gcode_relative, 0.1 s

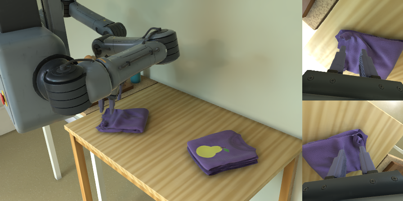R 288 148 101, -4 15 -99, -73 68 13, 32. L 368 237 101, -13 3 -99, 72 -68 -11, 32. Base. Camera -162 -980 777, 45 76 -47, 85 -53 -5

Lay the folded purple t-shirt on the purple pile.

T1 G91 G1 X9.7 Y-7.9 Z1.3 A0.4 B0.5 C0.0 S35.3
T2 G91 G1 X9.1 Y-8.8 Z1.2 A0.1 B0.5 C0.2 S35.5
